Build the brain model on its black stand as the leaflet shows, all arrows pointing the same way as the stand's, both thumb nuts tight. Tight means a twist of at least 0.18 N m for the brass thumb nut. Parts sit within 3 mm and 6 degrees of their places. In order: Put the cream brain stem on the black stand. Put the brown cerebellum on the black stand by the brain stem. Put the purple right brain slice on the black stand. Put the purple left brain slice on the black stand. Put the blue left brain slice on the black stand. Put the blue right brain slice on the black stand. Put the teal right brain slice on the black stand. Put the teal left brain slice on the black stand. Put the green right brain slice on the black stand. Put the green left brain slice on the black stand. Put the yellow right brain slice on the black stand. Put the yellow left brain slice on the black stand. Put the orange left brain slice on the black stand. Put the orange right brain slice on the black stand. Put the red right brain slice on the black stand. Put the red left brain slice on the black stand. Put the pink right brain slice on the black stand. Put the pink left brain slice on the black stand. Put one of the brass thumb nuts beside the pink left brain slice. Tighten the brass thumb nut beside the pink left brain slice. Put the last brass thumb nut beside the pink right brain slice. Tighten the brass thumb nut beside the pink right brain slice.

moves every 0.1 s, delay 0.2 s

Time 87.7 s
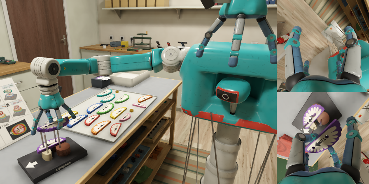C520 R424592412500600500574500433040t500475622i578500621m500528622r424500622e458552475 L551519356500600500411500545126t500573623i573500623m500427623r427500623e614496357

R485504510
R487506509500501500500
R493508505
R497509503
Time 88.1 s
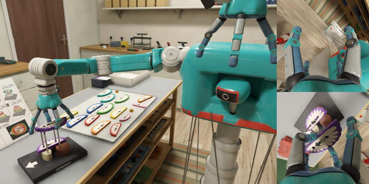C520 R421593414500600500573500432040t500475622i578500621m500528622r424500622e458552476 L550519356500600500411500545126t500573623i573500623m500427623r427500623e614496357

R498509502
R499509501
R499509501
R499509501
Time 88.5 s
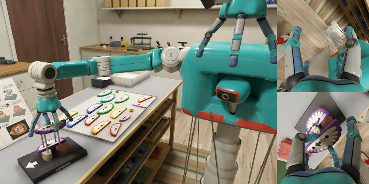C520 R420597415500600500573500432040t500475622i578500621m500528622r424500622e458553476 L551519356500600500411500545126t500573623i573500623m500427623r427500623e614496357

R499508501t500532480i499500500m500455466r501500500
R499505501
hold
Ri499500500
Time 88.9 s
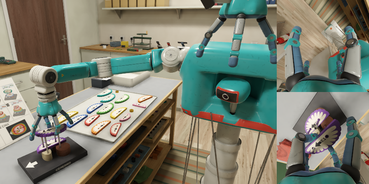C520 R420600415500600500573500432040t500475622i577500621m500528622r425500622e458554476 L551519356500600500411500545126t500573623i573500623m500427623r427500623e614496357

hold
hold
R499499500
R499497501
hold
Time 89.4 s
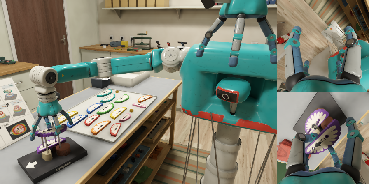C520 R420600415500600500573500432040t500475622i576500622m500528622r425500622e458554476 L551519356500600500411500545126t500573623i573500623m500427623r427500623e614496357

R500499501
hold
R500501501
hold
